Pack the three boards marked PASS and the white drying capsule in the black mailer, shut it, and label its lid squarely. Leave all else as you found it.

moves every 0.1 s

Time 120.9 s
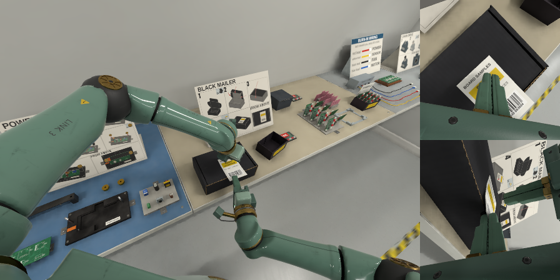C546 R521636335489517598493401516000e590600255 L520631357523591535583500445000e448544323

L461501498500502500500
L453501497500503500500
L455502497500503500500
L466508498499503500500
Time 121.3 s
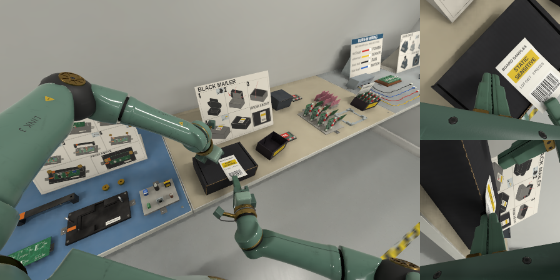C546 R522636335489516598493401516000e590600255 L503632356525590535581500442000e431542323

L478513498
L489514499
R500499500499500500500 L496511500
R500495501497500499500
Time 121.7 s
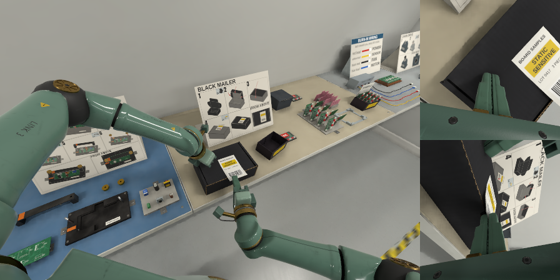C546 R521636335489518598493402517000e590600255 L496637356525591534580500441000e426545322

R499491502495500498500
R499489502494500498500
R499489503494500498500 L500502499500500500500
R499490504494500498500e503493509
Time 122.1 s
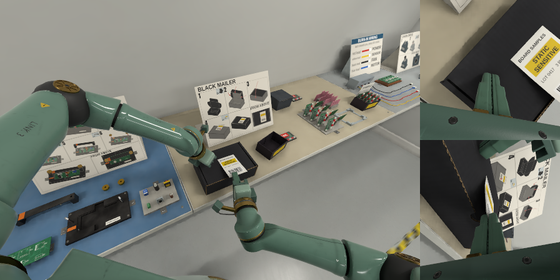C546 R521632337490527596490404526000e592598257 L496637356525591534581500441000e426546322

R498490504493500498500
R498490504493500497500
R498490504494500497500
R498493502
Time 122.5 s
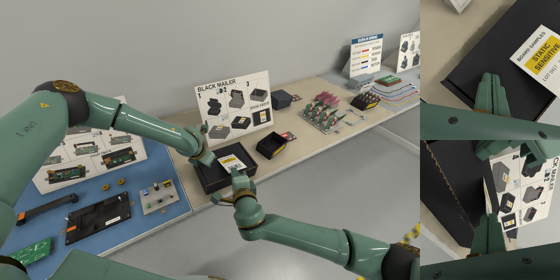C546 R520628338491536593486407534000e592595261 L496637356525591534581500441000e426546322

R499497501499500500500
hold
hold
R499492502506500502500
